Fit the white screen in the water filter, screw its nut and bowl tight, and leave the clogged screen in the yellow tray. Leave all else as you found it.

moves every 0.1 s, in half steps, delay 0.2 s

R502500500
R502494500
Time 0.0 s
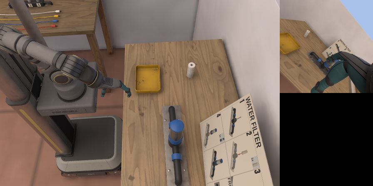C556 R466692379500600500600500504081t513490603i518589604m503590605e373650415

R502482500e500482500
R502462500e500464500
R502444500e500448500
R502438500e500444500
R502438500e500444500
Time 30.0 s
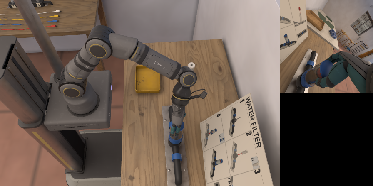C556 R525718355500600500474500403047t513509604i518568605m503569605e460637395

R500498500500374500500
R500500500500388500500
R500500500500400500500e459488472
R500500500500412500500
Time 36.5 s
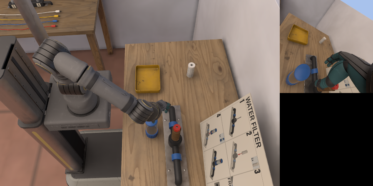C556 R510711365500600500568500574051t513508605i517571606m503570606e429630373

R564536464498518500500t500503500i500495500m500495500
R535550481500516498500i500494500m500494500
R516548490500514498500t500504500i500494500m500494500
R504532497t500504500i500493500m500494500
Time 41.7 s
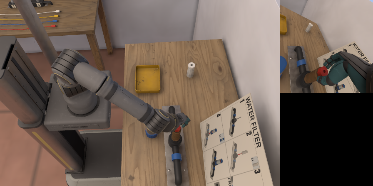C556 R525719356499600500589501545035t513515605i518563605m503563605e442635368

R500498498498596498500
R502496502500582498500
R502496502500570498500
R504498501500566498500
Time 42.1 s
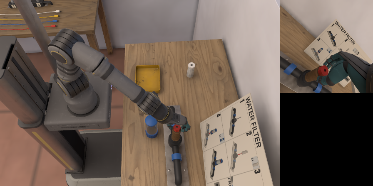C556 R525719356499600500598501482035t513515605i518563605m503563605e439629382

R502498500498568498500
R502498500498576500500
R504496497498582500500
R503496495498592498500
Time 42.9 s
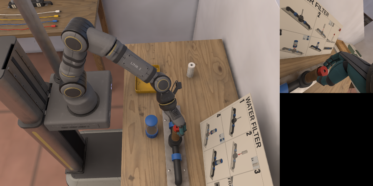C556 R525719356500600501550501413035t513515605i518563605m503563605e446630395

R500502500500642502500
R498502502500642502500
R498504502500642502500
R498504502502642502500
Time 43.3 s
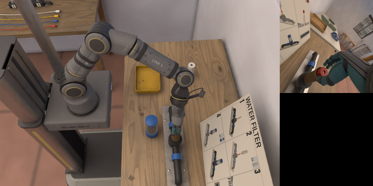C556 R525718355501600500461500408035t513515605i518563605m503563605e461638399

R498506502502642500500
R498504500502642500500
R496504501502642500500
R498502500504624501500t500505500i500495500m500495500
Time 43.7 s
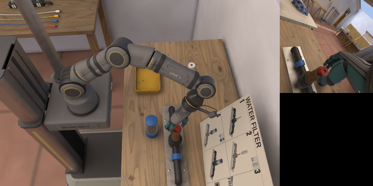C556 R525719355501600499406500467035t513515605i518563605m503563605e476653395

R498502500504582501500
Rt500505500i500494500m500495500
Rt499505500i500494500m500495500
Rt499500500i500494500m500495500
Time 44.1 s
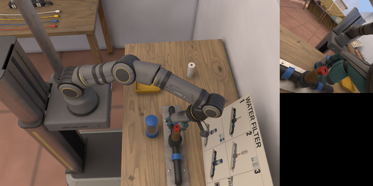C556 R525719355500600499404500528028t513519605i518559606m503559605e481663385

Ri500499500m500495500
Rt500508498i500495498m500498499
Rt501517496i500490497m500497498
R502500500502482500500t501518495i499489497m500496498
R502500500500440500500m500495498
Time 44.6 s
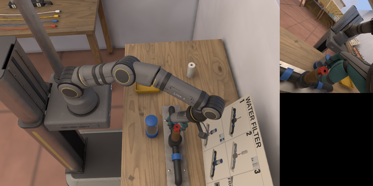C556 R524719356500600500406500533024t513519605i518556606m503555606e481663384

R502500500500396500500i499489497m501494498
R502498500500370500500t501518495i500487496
R502498500500360500500t501520494i500485495m501493497
R502498500500356500500t501522493m500492497e434412557
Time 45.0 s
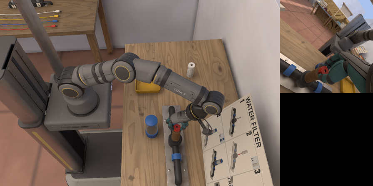C556 R525719355500600500400500506021t514522604i517555606m503555605e480661388

R502498500498356500500
R502498500498356500500
R502498502498356500500
R500498502500358500500
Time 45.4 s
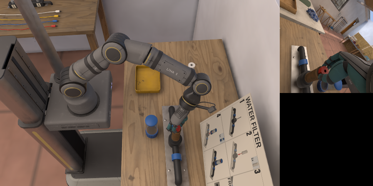C556 R525719355500600501420501439020t513522604i519554605m503555605e471647398

R500498502500358500500
R500500502500358500500
R500500502500366500500
R500500500500382500500
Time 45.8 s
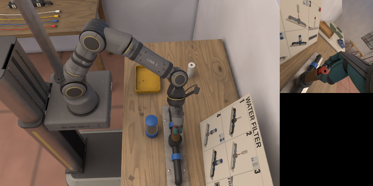C556 R525719356500600500503500400020t513522605i519553605m503555605e455635399

R498500500502398500500
R498500500502410500500
R500500500500420500500e472494455
R500500498500428498500
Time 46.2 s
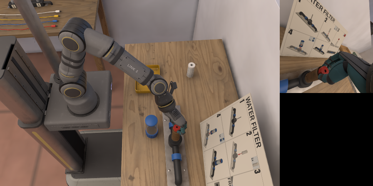C556 R525719356499600500569501428020t513522604i519554605m503555605e443629394

R500500498500434500500
R500500498502434500500t503521493
R500502498502422502500
R500500498504406499500
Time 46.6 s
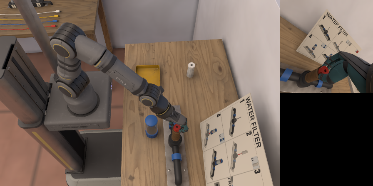C556 R525719356499600499594500465020t513523604i519554605m503555605e439628387

R502500498504390499500
R502498500506376499500e518542400
R502500500504366499500
R502500500504360499500
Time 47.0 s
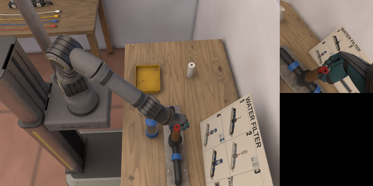C556 R525719356499600498599502516020t514523604i519555605m503555605e438631375

R500500500504358501500
R500500498504360501500
R500500498502360502500
R500500498502360502500
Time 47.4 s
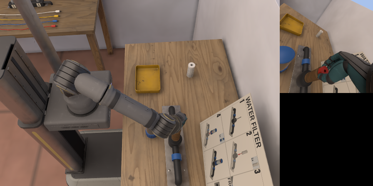C556 R525719356500600498566501575020t515522605i519554605m503554605e445641359

R502500498500358502500
R502500498501358504500
R502500498501358504500
R502500498499360504500
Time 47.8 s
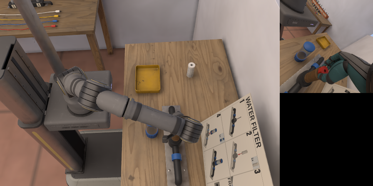C556 R524719356501600500478501598020t515522605i519554605m503554605e460656354

R502500500500378502500t499513496i499491497m501496498e552516563
R502498500500420502500t500502500i500498500m500499500
R500498500t500499500i500501500m500501500
Rt500498500i500501500m500501500
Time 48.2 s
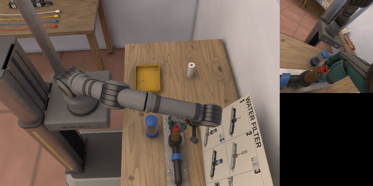C556 R525719356501600500414501551020t515522605i519555606m503555605e473665362

Rt499498500i500501500m500502500
R500498500t500498500i500502500m500502500
R500496500500520500500t499494500i500507500m500506500
R500496500500562500500t498496500i499506500
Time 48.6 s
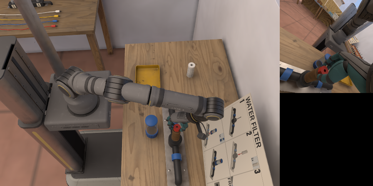C556 R525719356500600500407500536025t515519605i519557606m503557605e474664365

R498498500500604500500t498498500
R498500500500630500500
R498498500502640500500
R500498502502644500500t499500500i500499500
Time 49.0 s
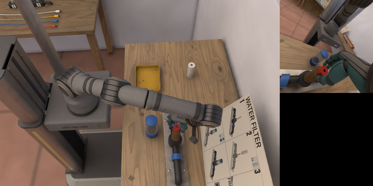C556 R525719356500600499427501568035t514516605i518563606m503562605e472663363

R500498502502644500500
R500498502502644500500
R500498500502644500500
R502498498502644500500
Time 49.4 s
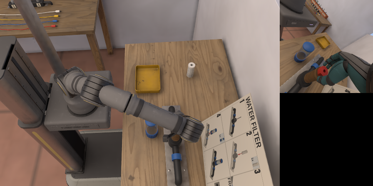C556 R525719356500600499490501599035t513516605i518563606m503562605e459653357

R502498498502644498500
R502500498500642498500
R500500498500638498500
R500500498500630500500
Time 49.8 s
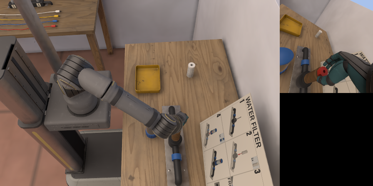C556 R525718356499600500567500574035t513516605i518562606m503562605e446638364

R500500498500620500500
R500498498500602500500
R502498500498586498500
R504496499498572498500
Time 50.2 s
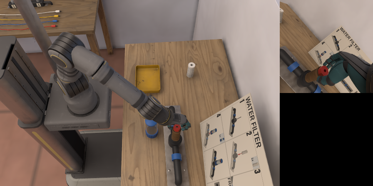C556 R525719356499600501600501498035t513516605i518562606m503562605e439630379

R504498501500566498500
R504498501500568498500
R502498500500576498500
R504498497498582498500
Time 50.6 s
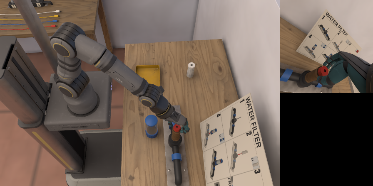C556 R525719356499600501590501456035t513516605i518562606m503562605e439629388

R503496495498590498500
R503498495498606500500
R501498496498624500500
R501498496498638500500
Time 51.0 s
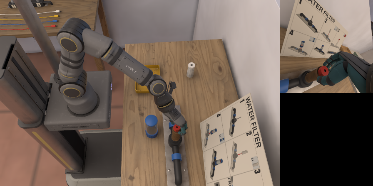C556 R525719356500600501559501420035t513516605i518562606m503562605e443629394

R500500498498642500500
R500500500498642502500
R498502502500642502500
R498502502502642502500
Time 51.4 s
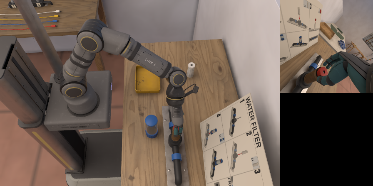C556 R525718355501600500485500401035t513516605i518562606m503562605e456635398

R498504502502642502500
R498504502502642502500
R498506500502642502500
R498504500502642500500
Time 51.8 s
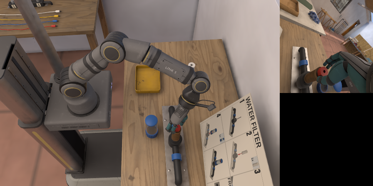C556 R525718355501600499423500436035t513516605i518562606m503562605e472648398

R498504500504630499500t500504500i500494500m500496500
R498502500504590499500t500506500i500493500m500495500
Rt500506500i500492500m500495500
Rt500505500i500492500m500495500
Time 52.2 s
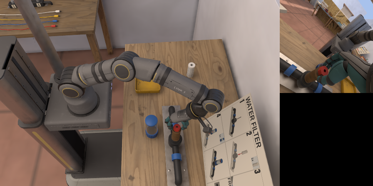C556 R525719355500600498402500521030t513517605i518559606m503561605e480661387

Rt500501500i500497499m500495500
Rm500495500
Rt500503499i499497499m500499500
R502500500t501512497i499489497m500498498
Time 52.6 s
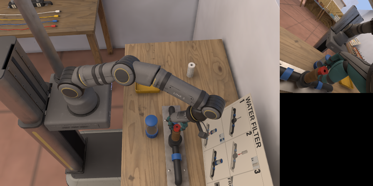C556 R524719356500600500405500532024t512519605i518555606m503555606e481663384

Rt502520494i499484495m501495497
Rt502525492i499481494m501493497
R500500500500490500500
R502500498500450500500t503523493
R502500498500406500500i498481493
R502498500500374500500
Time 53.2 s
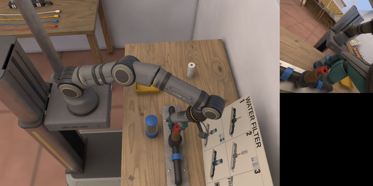C556 R525719356500600500405500531021t512521604i519554606m504554605e481663384

R502498500498360500500
R504498499498356500500
R504498499498356500500
R504498499500356502500
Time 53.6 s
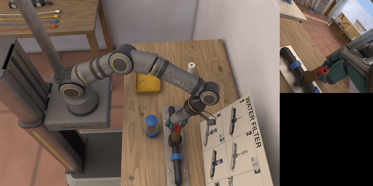C556 R525719356501600500402501481021t512521605i519554606m504554605e478655394

R504500499500356500500
R502500500500356500500t505523492
R502500502500358500500
R502500502500358500500
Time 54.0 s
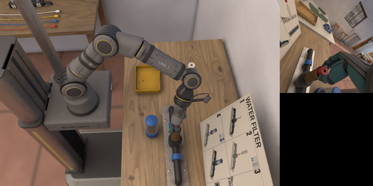C556 R525719355500600500458500409021t511521605i519553606m504554605e464641401

R503500504500362500500
R501500504500378500500
R501500504500394500500
R501500504502408500500e463488459
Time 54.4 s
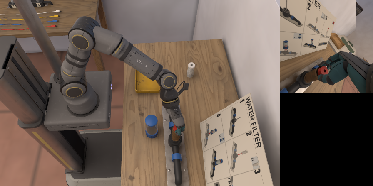C556 R525719355499600500539500408021t512521605i519553606m504554605e448631397

R500500502502418500500
R500500500500426498500t505523493
R500500500500432498500
R500500500500434500500
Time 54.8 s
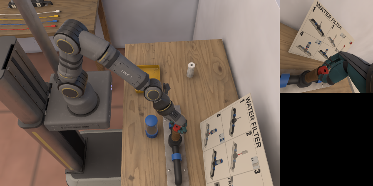C556 R525719356499600500584501445020t512521604i519554606m504554605e441628391

R500502502502426502500
R500502502502410502500
R500500502504394499500
R501500504506378499500e516540401
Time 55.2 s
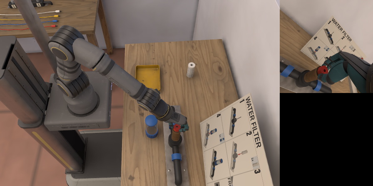C556 R525719356499600498598501483020t514522605i520555606m504554605e438629384

R500500502506366499500
R500500502504360501500
R498500502502358502500
R498500500502358502500
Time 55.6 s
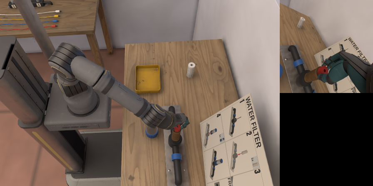C556 R525719356500600499588501548021t514521605i519554606m504554605e440634369

R498500500502358502500
R498500498500360502500
R498500498500360502500
R498500498500360502500
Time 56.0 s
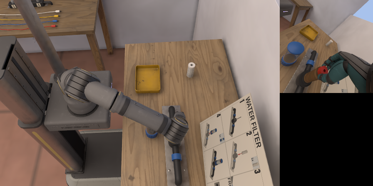C556 R525718356501600499533500594020t514521605i519554606m504554605e452648356

R500500498500360502500
R499500496498360502500
R500500498498370502500t502517495i498486495m500496498e555520560
R500500498498410502500t500505499i499496499m500499500
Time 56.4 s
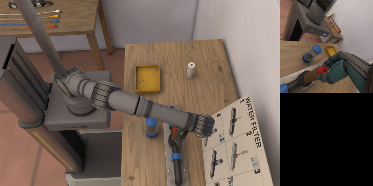C556 R525718356501600500453500588020t514521605i519554606m504554605e467662358

Rt500499500i500501500m500501500
Rt500499500i501501500m500501500
R500498498t500498500i501502500m500502500
R500498498500502498500t500498500i500502500m500502500
